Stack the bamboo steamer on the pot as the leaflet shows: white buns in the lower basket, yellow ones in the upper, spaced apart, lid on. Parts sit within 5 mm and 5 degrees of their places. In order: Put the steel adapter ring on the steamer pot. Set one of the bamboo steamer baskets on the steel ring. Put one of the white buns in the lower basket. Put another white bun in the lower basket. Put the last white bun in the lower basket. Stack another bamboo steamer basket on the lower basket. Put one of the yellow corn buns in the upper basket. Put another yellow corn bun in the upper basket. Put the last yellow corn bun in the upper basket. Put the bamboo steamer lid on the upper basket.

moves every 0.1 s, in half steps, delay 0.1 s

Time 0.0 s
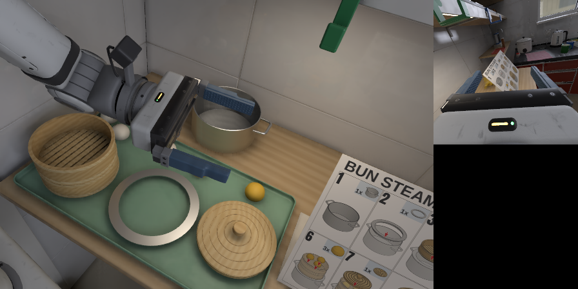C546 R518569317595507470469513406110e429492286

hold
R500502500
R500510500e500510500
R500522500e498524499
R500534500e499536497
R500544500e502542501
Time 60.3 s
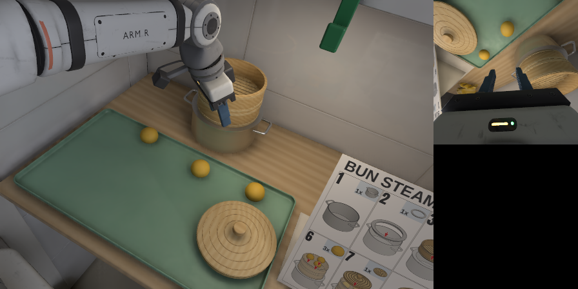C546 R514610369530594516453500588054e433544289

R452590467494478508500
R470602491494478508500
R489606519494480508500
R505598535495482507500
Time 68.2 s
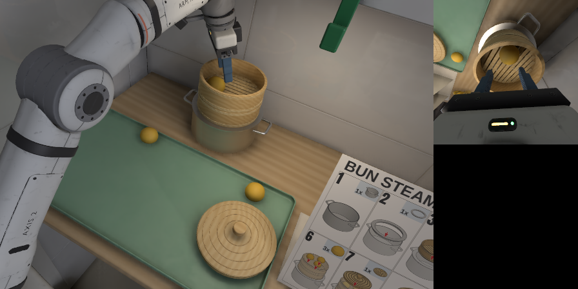C546 R525605410524597506479499598057e460567331

R593486428502486489500
R589492420505486489500
R575502411505486489500
R557514403503484488500
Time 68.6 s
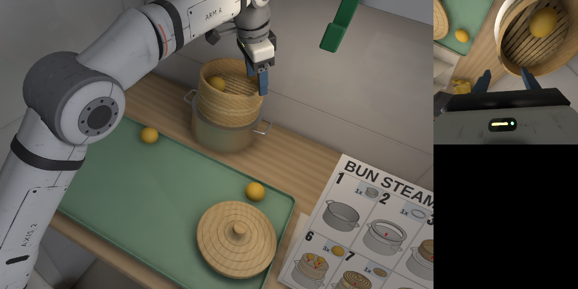C546 R544602396530595511470499595068e464562320

R527536404503486488500
R499556410502486489500
R478574419501488491500
R472586428501488491500
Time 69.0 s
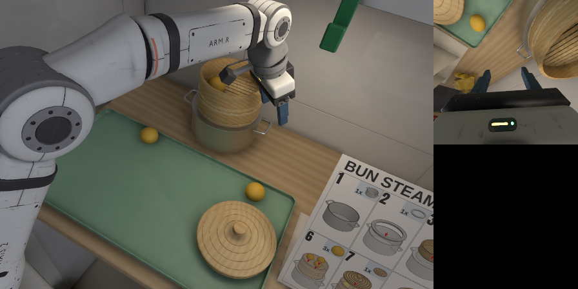C546 R548613375536592517459499591068e455553305

R470594434503490492500
R474594436502492494500
R478596439501494496500
R483592443499494497500
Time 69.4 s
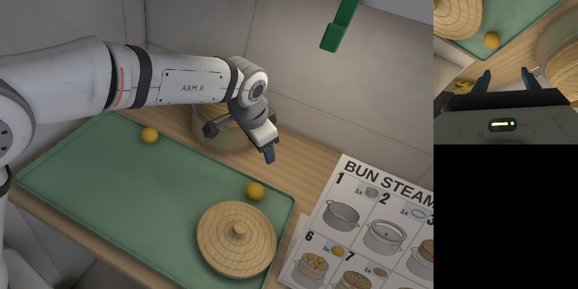C546 R543632362539590521454500589068e449549297

R488576450501496498500
R492554463
R495528479
hold
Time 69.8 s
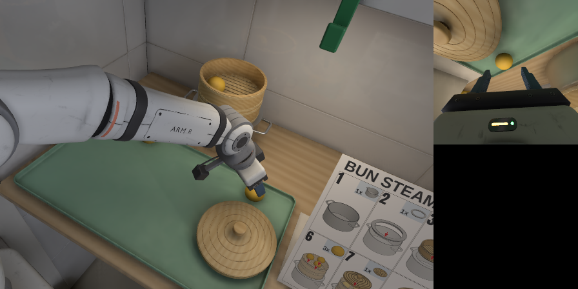C546 R541644354540589522452500588068e449548295

R500500500
hold
hold
R507512505
R515528510
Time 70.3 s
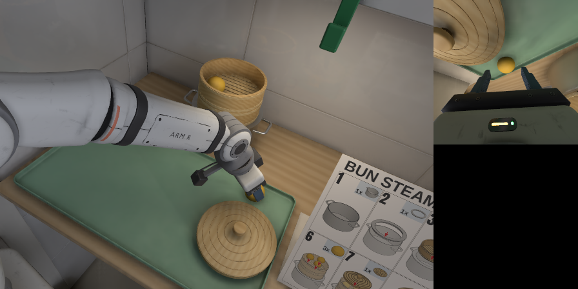C546 R541644354540589522452500588068e449548296

R523544513
R524552514
R521546512
R516534508
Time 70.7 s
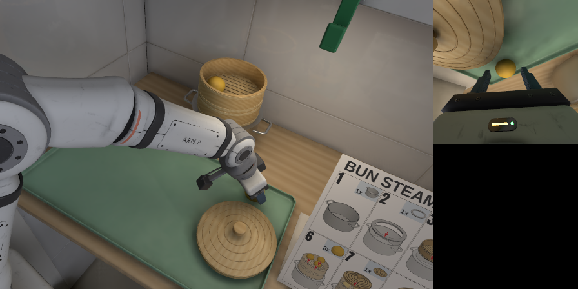C546 R545654357539589522452500588068e457552301

R508516503
hold
R500500500
hold
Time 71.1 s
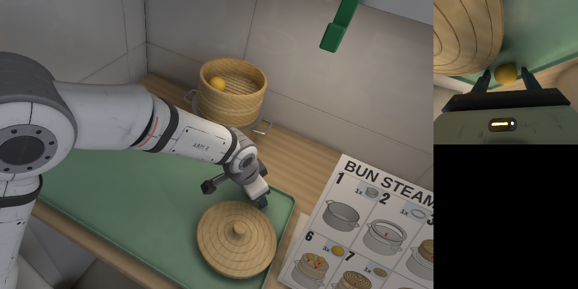C546 R546656357540589522452500588068e458553302

hold
R500500500500500500480
hold
hold
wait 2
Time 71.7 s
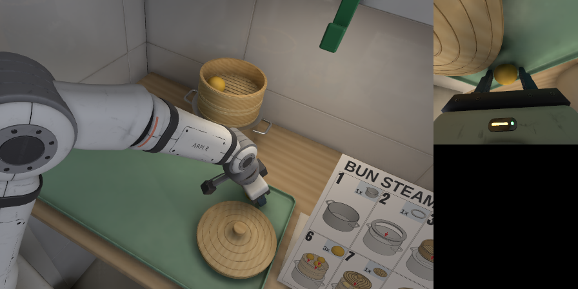C546 R547657357540589522452500588051e458553302

hold
hold
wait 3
R500480500
R500458500
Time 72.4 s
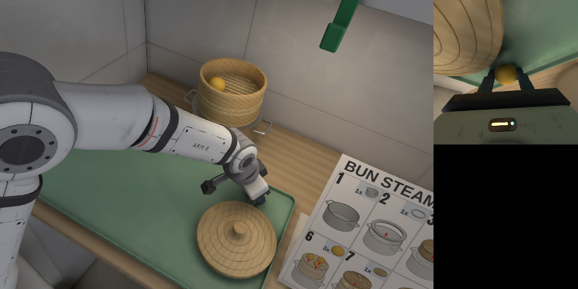C546 R547656357539589522452500588048e458552301

R498430503500504500500
R498412506500510500500
R497394515500520500500
R493386522500528500500
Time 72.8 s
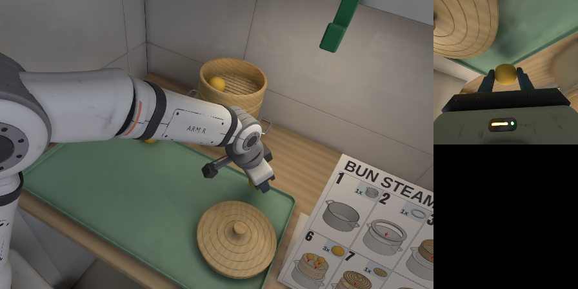C546 R546639359541589519458500591048e452550298

R492388533500532500500
R490392544500536500500
R486400556500538500500
R483408568500538500500
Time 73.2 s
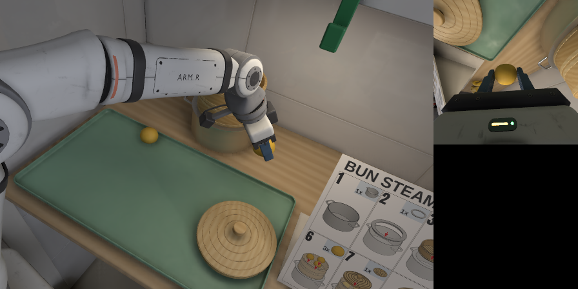C546 R544617367544589509481500598048e449549301

R479420580500538500500
R478434589500538500500
R476452600500538500500
R474468606500536500500
